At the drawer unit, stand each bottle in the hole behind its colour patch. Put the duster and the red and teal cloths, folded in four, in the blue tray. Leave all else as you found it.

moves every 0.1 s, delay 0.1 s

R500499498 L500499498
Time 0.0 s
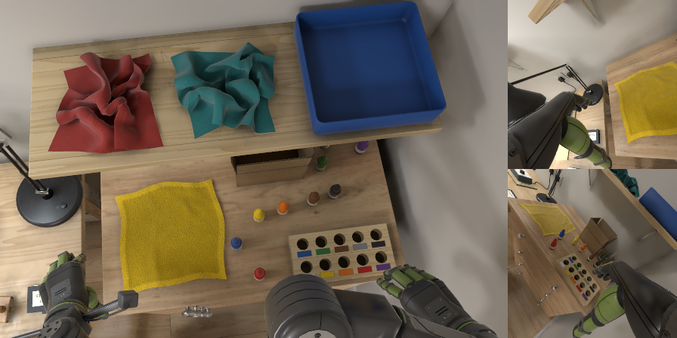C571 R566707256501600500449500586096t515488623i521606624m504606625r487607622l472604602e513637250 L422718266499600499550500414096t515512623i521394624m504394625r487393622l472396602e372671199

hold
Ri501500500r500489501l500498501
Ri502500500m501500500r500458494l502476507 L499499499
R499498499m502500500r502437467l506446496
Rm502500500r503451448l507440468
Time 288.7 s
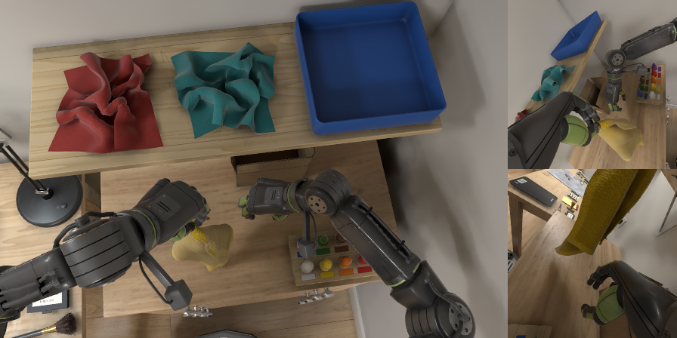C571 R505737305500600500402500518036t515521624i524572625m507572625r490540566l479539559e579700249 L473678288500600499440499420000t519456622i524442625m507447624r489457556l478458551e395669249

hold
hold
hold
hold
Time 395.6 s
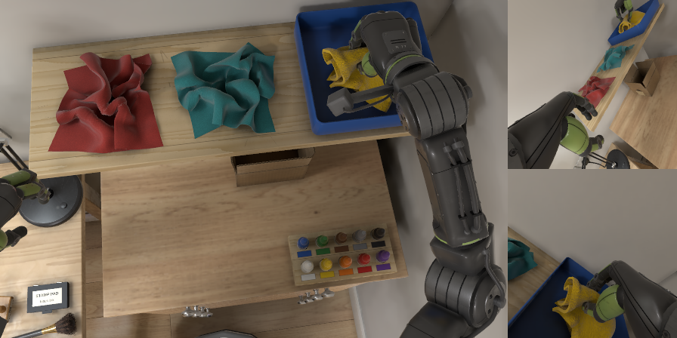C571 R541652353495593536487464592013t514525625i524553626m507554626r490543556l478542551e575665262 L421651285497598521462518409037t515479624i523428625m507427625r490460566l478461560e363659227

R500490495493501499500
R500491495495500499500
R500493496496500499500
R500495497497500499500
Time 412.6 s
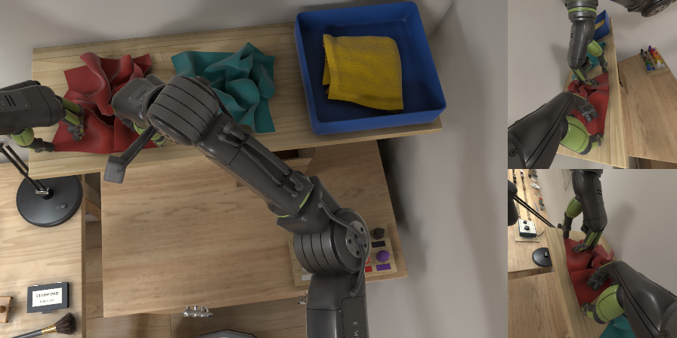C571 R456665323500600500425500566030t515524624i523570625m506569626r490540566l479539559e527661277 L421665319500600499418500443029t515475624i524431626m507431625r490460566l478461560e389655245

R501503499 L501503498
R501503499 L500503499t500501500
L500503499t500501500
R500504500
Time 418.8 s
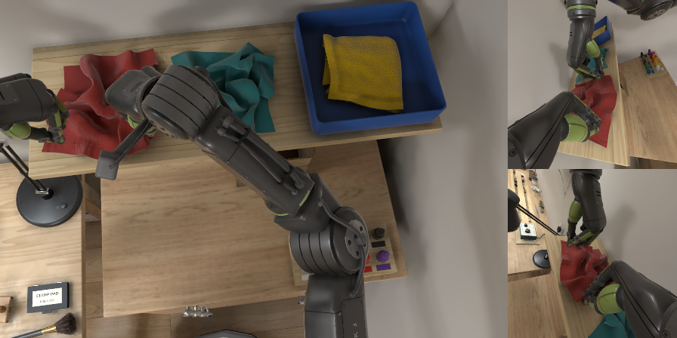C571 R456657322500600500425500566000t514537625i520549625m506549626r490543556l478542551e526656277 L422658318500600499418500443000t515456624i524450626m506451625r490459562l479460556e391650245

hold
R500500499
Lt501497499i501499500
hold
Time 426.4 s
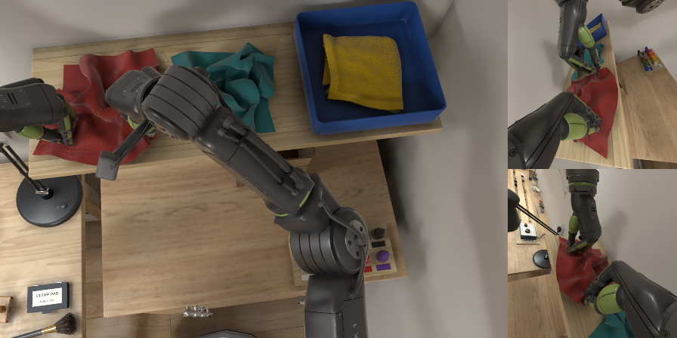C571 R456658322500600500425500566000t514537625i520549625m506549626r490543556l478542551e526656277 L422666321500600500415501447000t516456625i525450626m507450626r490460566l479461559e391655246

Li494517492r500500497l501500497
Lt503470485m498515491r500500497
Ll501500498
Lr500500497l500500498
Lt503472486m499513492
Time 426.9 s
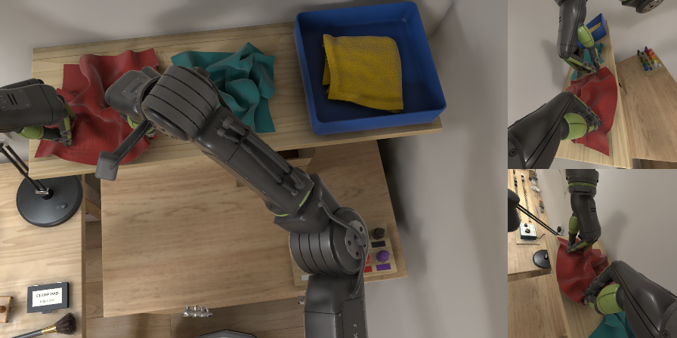C571 R456658322500600500425500566000t514537625i520549625m506549626r490543556l478542551e526656277 L422666320500600500415500447000t515451624i524451625m505453625r490460561l479461555e391655246

L500498498t502486493i498504498m500503496r500499500
L500494498t500512501i500488501m501488501r500500502l500500503
L500490498500499500500t500530501i500476501m501474502r500499505
L500488497500498500500t499532501i500475500m500473501
L498491496500497500500t499523500i499487499r500499503l500500502
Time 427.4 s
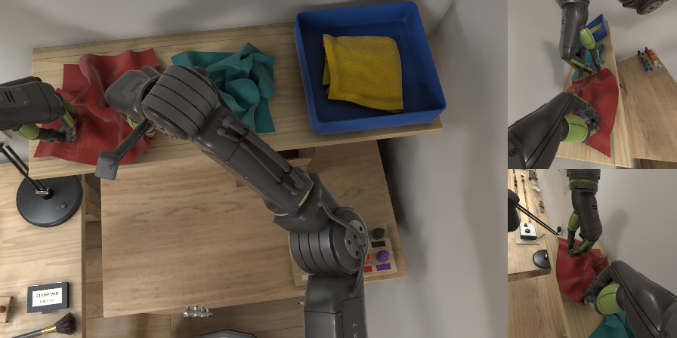C571 R456658322500600500425500566000t514537625i520549625m506549626r490543556l478542551e526656277 L421664321500600500415500447007t516462625i525439626m506441626r490460562l479461557e392653246

L497495496500496500500i499493499m500492499r500500502l500500502
L497498497500496501500
L498499497r500501501
L499499498500499500500
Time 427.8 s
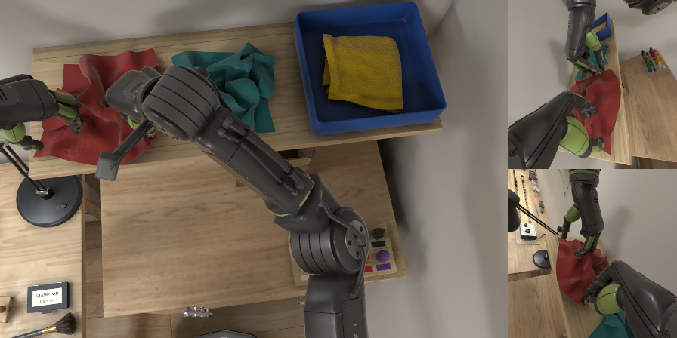C571 R456658322500600500425500566000t514537625i520549625m506549626r490543556l478542551e526656277 L420662320500600500418500443047t515484625i524423626m506422625r490459566l479461559e390653246

hold
hold
hold
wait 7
L501500497500502500500
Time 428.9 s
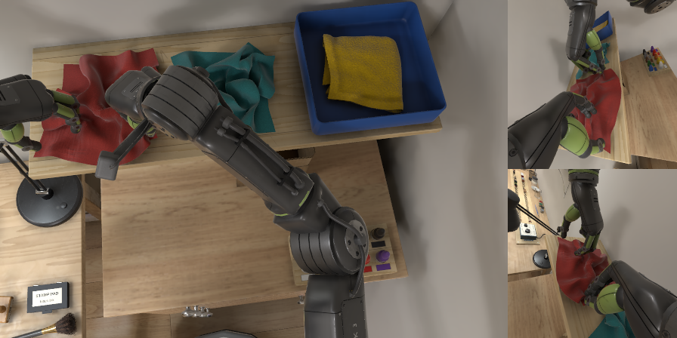C571 R456658322500600500425500566000t514537625i520549625m506549626r490543556l478542551e526656277 L420662320500600500419500442048t515485625i524422626m506422625r490460566l479461559e390653245

L501501497501505500500
L502502496501508500500
L502503496500511500500
L503503496500512500500
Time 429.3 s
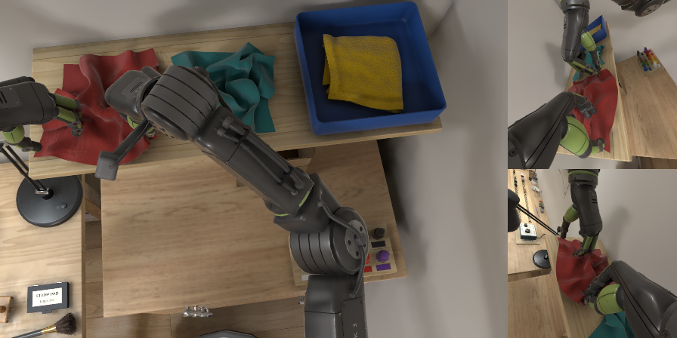C571 R456658322500600500425500566000t514537625i520549625m506549626r490543556l478542551e526656277 L420663319500600500414500449048t515485625i524422626m506422625r490460566l479461559e391653246

L503502496500510500500
L502504496500507500500
L501505496
L500504497500501500500
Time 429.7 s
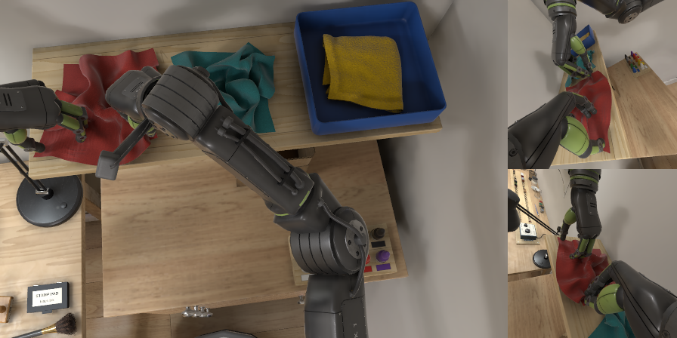C571 R456658322500600500425500566000t514537625i520549625m506549626r490543556l478542551e526656277 L421665318500600500408500461048t515485625i524422626m506422625r490460566l479461559e394652247

hold
hold
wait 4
L500500498
L500502498
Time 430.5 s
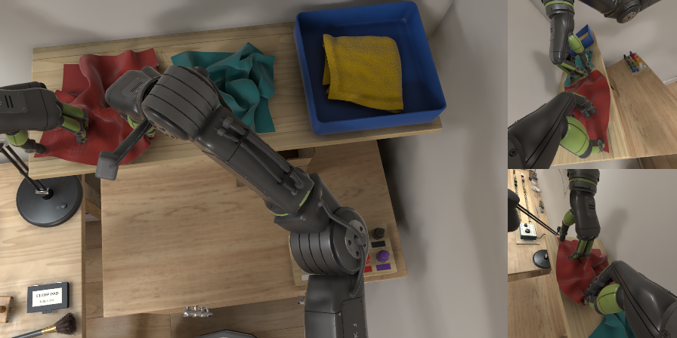C571 R456658322500600500425500566000t514537625i520549625m506549626r490543556l478542551e526656277 L421665318500600500408500462048t515485625i524422626m506422625r490460566l479461559e393653247

L500503498
L500504498
L500505498
hold
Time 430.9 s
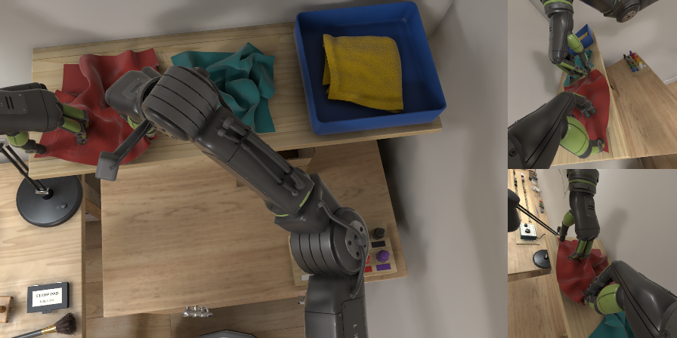C571 R456658322500600500425500566000t514537625i520549625m506549626r490543556l478542551e526656277 L421666318500600500408500462048t514485624i524422626m506422625r490460566l479461559e393653247

hold
Lt502501500
L500504499500500500500
hold
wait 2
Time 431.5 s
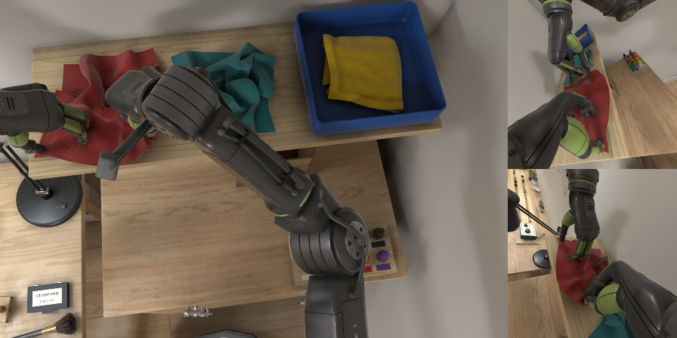C571 R456658322500600500425500566000t514537625i520549625m506549626r490543556l478542551e526656277 L421666318499600501408500462048t514485624i524422626m506422625r490460566l479461559e393653247

Lt501495500i500505500m500505500
hold
L500505499i500505500m500505500
L500505499
Lt501496500
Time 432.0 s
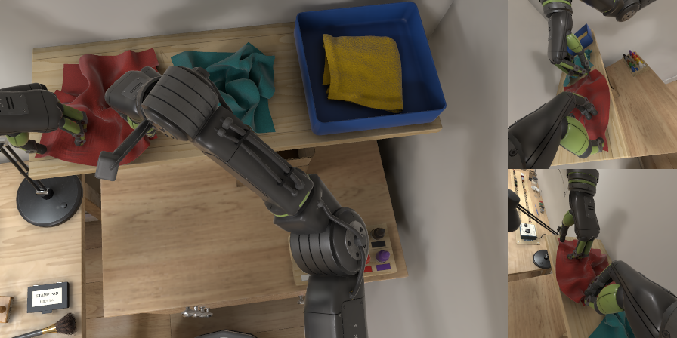C571 R456658322500600500425500566000t514537625i520549625m506549626r490543556l478542551e526656277 L421666318499600501408500462042t514483624i524426626m506427625r490460566l479461559e393653247

L500504499t501494499i500504499m500503499
Lt502484497i499509498m500508497r500500497l500500498
Lt503475494i499513497m499512496
Lt502482496m500508498r500500497l501500497
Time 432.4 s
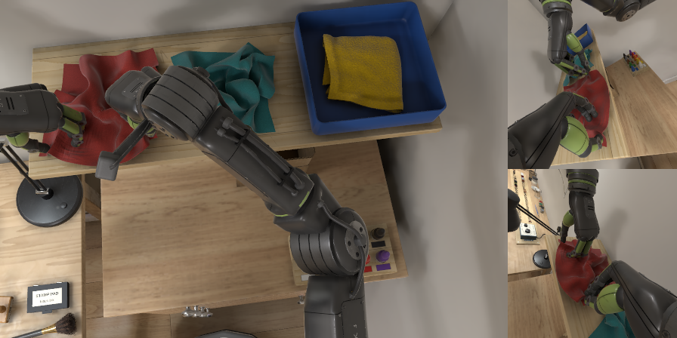C571 R456658322500600500425500566000t514537625i520549625m506549626r490543556l478542551e526656277 L421666318499600500408500462025t515473622i523433624m506434623r490460564l479461558e393653247

L500503498t500495500i500504500m500503501r500500497
L500503498t499505503l501499498
L499503498t499507503i500499502r500500497l500500498
Lm500500501l500500498
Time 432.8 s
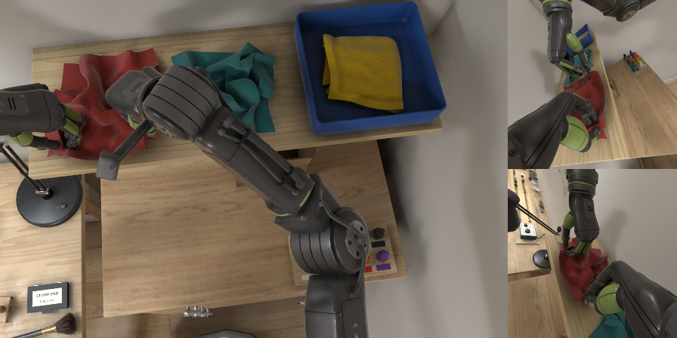C571 R456658322500600500425500566000t514537625i520549625m506549626r490543556l478542551e526656277 L421667318500600501408500462009t516463621i523440623m506439623r491460561l479460555e393654247

L499504498t499505502r499499498l500500498
Lt499505502i501499501l500499499
Lm500500501r499499501l500500501
Lr500500502l500500502
Lr500500503l500501503
Li500499501r500500503
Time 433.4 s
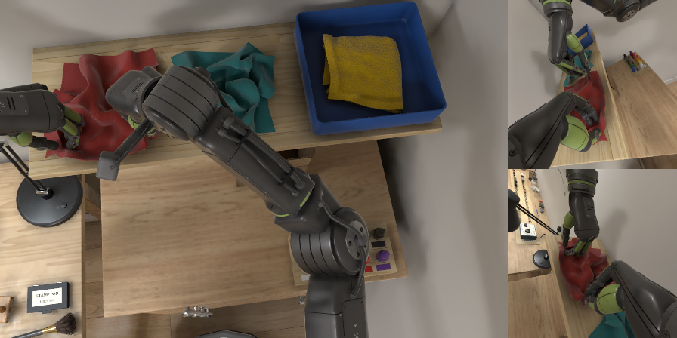C571 R456658322500600500425500566000t514537625i520549625m506549626r490543556l478542551e526656277 L421666318500600501408500462011t515466623i523440624m506439625r490459560l478460554e393654247

Lt500501501i500501501m500502500
L499504498t500498500i500503500m500504499r500499498l501499499
Lt500497499m500504499r500500497l501499498
Lt500496499i500503499m500503499r500500497l501499498
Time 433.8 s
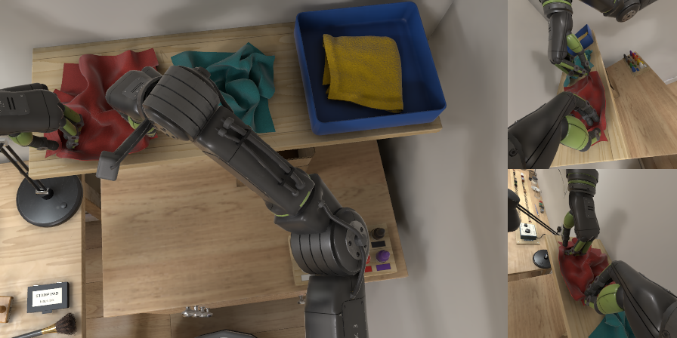C571 R456658322500600500425500566000t514537625i520549625m506549626r490543556l478542551e526656277 L421666318500600501408500462009t515466623i523441625m506441624r490459562l478460556e393654247

L499503499m500502500r500499497l500499498
Lr500499497l500500498
Li500501500m500501500l500500498
L499503498t500498500i500502500m500501500r500499498l500499498
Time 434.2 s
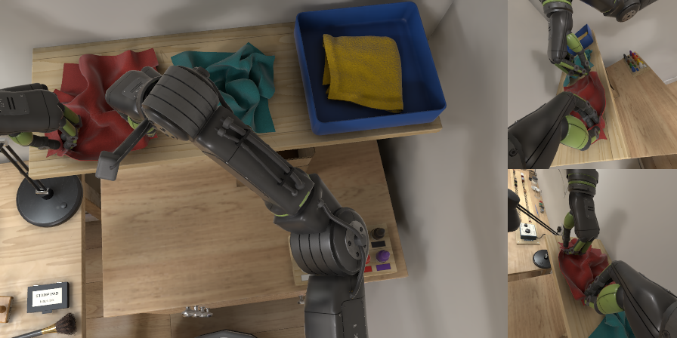C571 R456658322500600500425500566000t514537625i520549625m506549626r490543556l478542551e526656277 L421666318500600501408500462003t515462622i523444624m506444624r490458558l478459553e393654247

hold
Lm500502500
Lt500498500i500502500r500499499
Lm500502499
Lt500497499m500502499
hold
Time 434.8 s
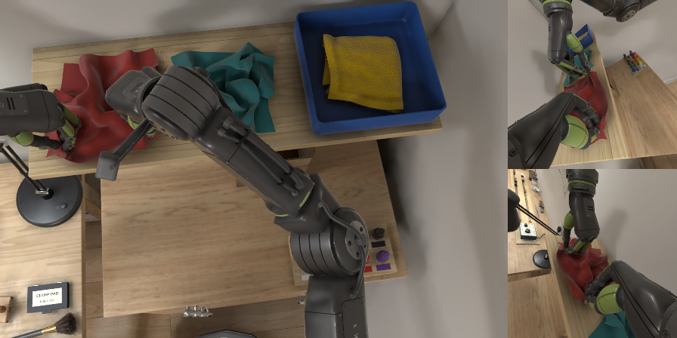C571 R456658322500600500425500566000t514537625i520549625m506549626r490543556l478542551e526656277 L421666318500600501408500462000t515461622i523446624m506446624r490457556l478458551e393654247

Li499502500
Lm500502500
hold
hold
Li500502499m500502499
Lt501496499
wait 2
L500498498
L499497498
L500494498
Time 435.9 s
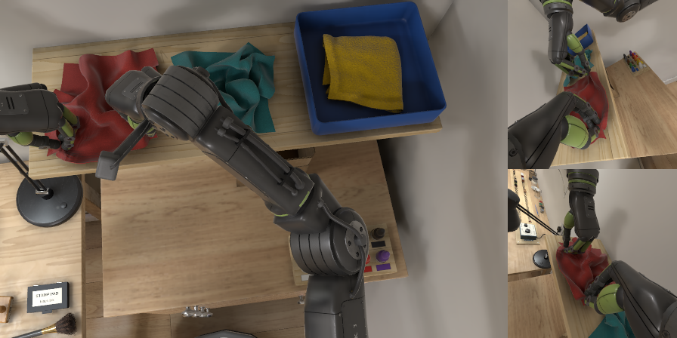C571 R456658322500600500425500566000t514537625i520549625m506549626r490543556l478542551e526656277 L421666318500600500408500462000t515461622i523447624m506447624r490457556l478458551e393653247

L500491498
L501488497
L501487497
L501488498
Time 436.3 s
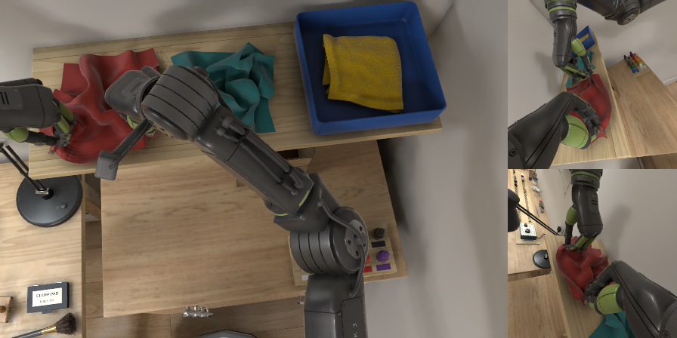C571 R456658322500600500425500566000t514537625i520549625m506549626r490543556l478542551e526656277 L421662318500600500408500462000t515460622i523447624m506447624r490457556l478458551e395650247

L501489498
hold
L501498497
hold
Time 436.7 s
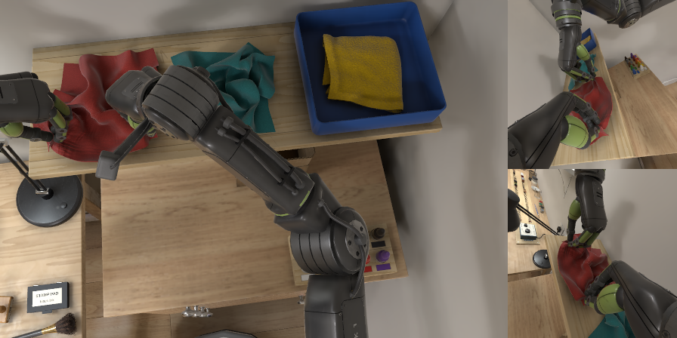C571 R456658322500600500425500566000t514537625i520549625m506549626r490543556l478542551e526656277 L421659318500600500408500462000t515460622i523447624m506447624r490457556l478458551e398645247

L500499497
hold
hold
hold
R501496497 L501496496
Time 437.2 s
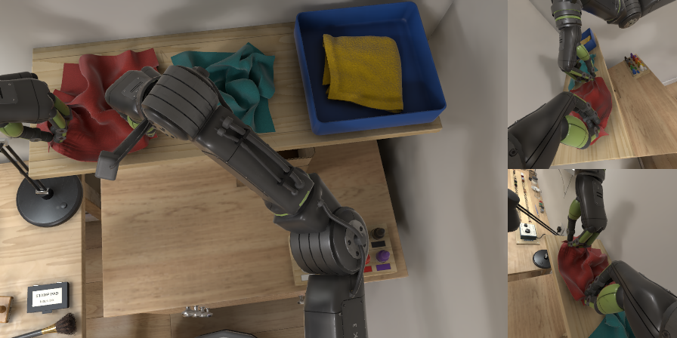C571 R456658322500600500425500566000t514537625i520549625m506549626r490543556l478542551e526656277 L421659318500600500408500462000t515460622i523447624m506447624r490457556l478458551e398646247

R502492496 L500492494
R503486494 L500487491
R504482492 L500483489
R505480488501500500500 L501479485501499500500
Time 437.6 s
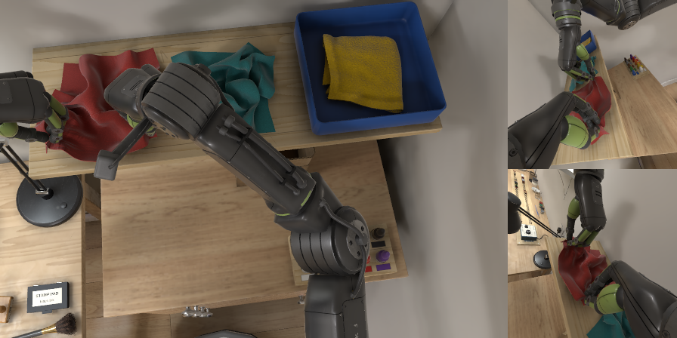C571 R457654320500600500425500566000t514537625i520549625m506549626r490543556l478542551e526655276 L421655317500600500408500462000t515460622i523447624m506447624r490457556l478458551e397644246

R506480484503501500500 L501479481502498500500
R506483479505501501500 L502483477504496500500
R506487475506501501500 L503487475505494499500
R507489471507502501500 L504489472506493499500
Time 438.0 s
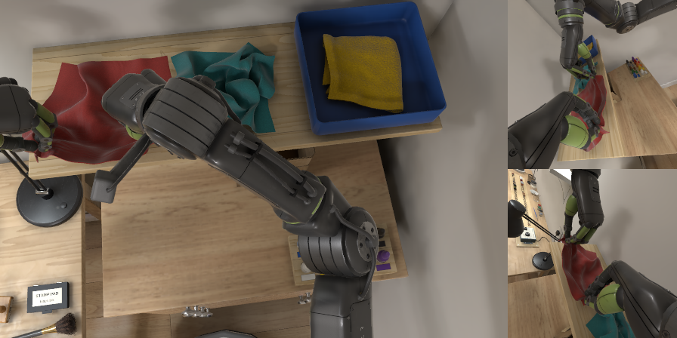C571 R459646314499600506426495567000t514537625i520549625m506549626r490543556l478542551e528651276 L421647309499600505409501458000t515460622i523447624m506447624r490457556l478458551e391646244

R508489470508502501500e516498499 L504490471507492499500e473515489
R509491469508502501500e522493497 L505490470508492500500
R510494469508502501500e523491496 L506491469507492500500
R511497470505501502500e524492495 L508493469507492500500
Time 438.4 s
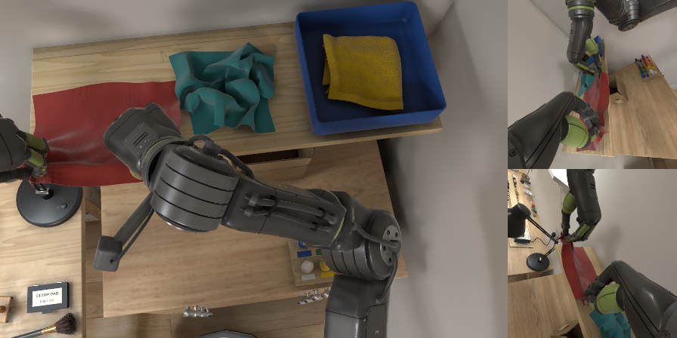C571 R463642301498598518428486568000t514537625i520549625m506549626r490543556l478542551e535650275 L423643297498599516415507448000t515460622i523447624m506447624r490457556l478458551e378653239

R512500472502501504500e521498496 L509497471507492499500
R513504473498501506500e519507498 L510501472505494499500
R514507475494500507500e520508497 L511505474501497499500
R515511477493500507500e527507494 L513508474500498500500
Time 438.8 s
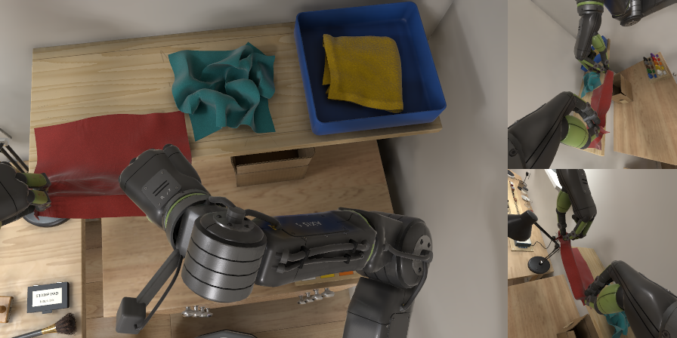C571 R467643290491598520430480569000t514537625i520549625m506549626r490543556l478542551e545649274 L427643285497597524421513440000t515460622i523447624m506447624r490457556l478458551e371657235

R516514477493501507500e528509493 L515511474500498500500
R516516479492500507500e525518495 L515515475499498499500
R516517482492500507500 L514517478499498499500
R514521486493500505500 L513520482498499499500
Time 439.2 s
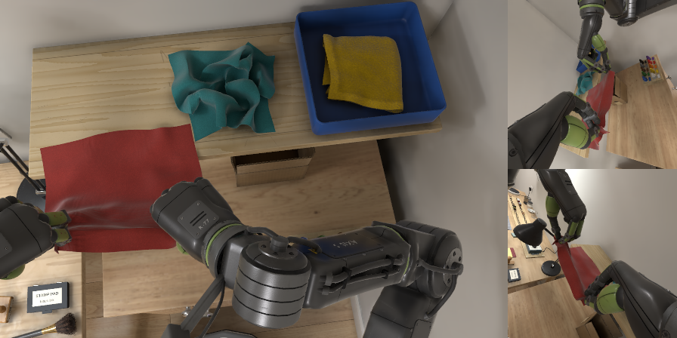C571 R474650280481598509433480571000t514537625i520549625m506549626r490543556l478542551e556654271 L433649275497597524423513437000t515460622i523447624m506447624r490457556l478458551e369660233

R512523489494500502500 L513523486496500499500
R511525492494500499500 L512525490495500499500
R511527494494500499500 L512526493494500500500
R510528496494500499500 L511529495493500500500
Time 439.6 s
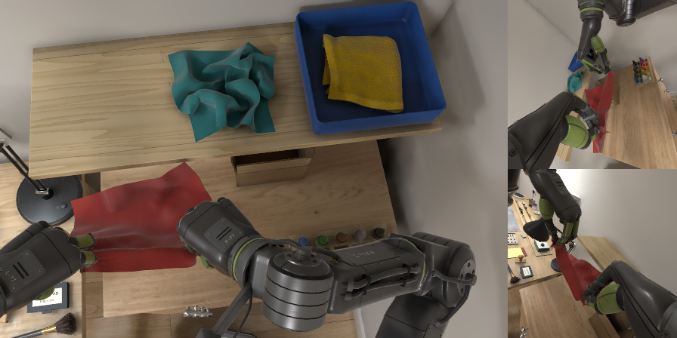C571 R479661276478598500434485573000t514537625i520549625m506549626r490543556l478542551e565663268 L438659270498598519424511436000t515460622i523447624m506447624r490457556l478458551e368666233

R510528497494500499500 L511530496494500499500
R508529497494500499500 L509530497494500499500
R506530498494500499500 L507531498495500499500
R505530498495500499500e508522492 L505531498495500499500
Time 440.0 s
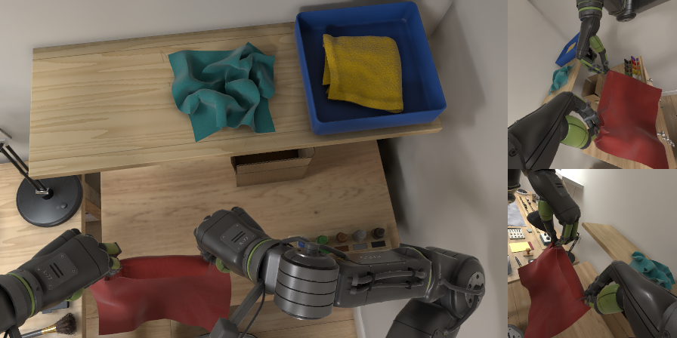C571 R483674275479597492434492575000t514537625i520549625m506549626r490543556l478542551e571671264 L443673268499600509424505435000t515460622i523447624m506447624r490457556l478458551e369673233

R503530498497500499500 L503531498496500499500
R502529498497500499500 L502530499497500500500
R501527499497500500500 L502529499497500500500
R501523499497500500500 L501525499497500500500
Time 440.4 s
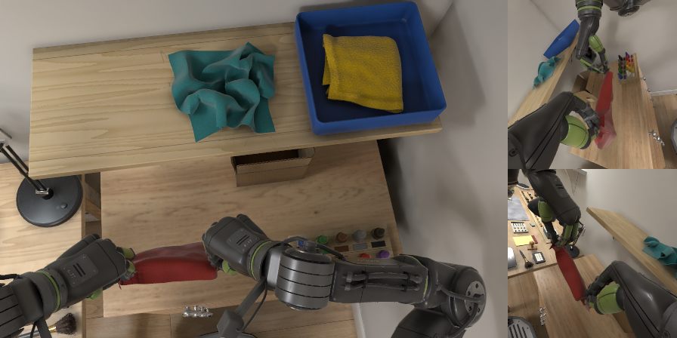C571 R485687274480597486434498575000t514537625i520549625m506549626r490543556l478542551e575680261 L445687268499600503424502435000t515460622i523447624m506447624r490457556l478458551e368682231

R501519499 L500520499498500499500
R500513499499500500500 L500514499499500499500
R500508499 L500508499499500500500
R500504499 L500504499
